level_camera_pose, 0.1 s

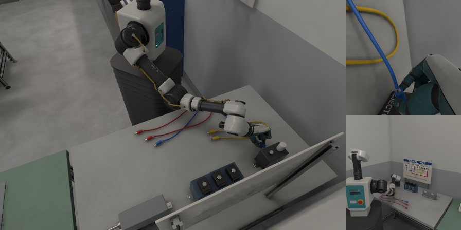R 384 793 429, 48 77 -42, 71 -6 71, 4, tips 14 32 124, 16 59 125, 7 44 65, -10 41 58, -21 40 53. Base. Camera 1700, -2 80 61, 100 3 0
R596698357548577458571494571004t500500500i500500500m500500500r500500500l500500500 B500500500

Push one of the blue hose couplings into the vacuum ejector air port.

R596698358547577457572495570000t501507498i501493498m500500499r500501499l500500499
